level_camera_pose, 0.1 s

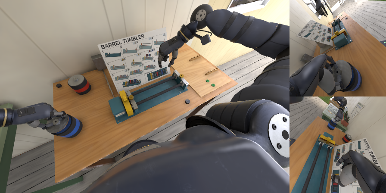R 108 346 405, 0 100 0, -99 0 -16, 17, tips 15 24 125, 16 69 126, 7 43 74, -9 40 66, -21 39 59. L -396 435 132, 0 100 0, -76 0 -65, 10, tips 18 -29 107, 18 -63 108, 7 -45 62, -10 -42 56, -22 -41 51. Base. Camera 1387, 0 85 52, 100 0 0
R527587351500600500401500484017t500500500i500500500m500500500r500500500l500500500 L401609283500600500424500435010t500500500i500500500m500500500r500500500l500500500 B500500500

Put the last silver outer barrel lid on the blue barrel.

R527587351500600500401500484018t500499500l500500499 L401609283500600500424500435000t500492496i502510496
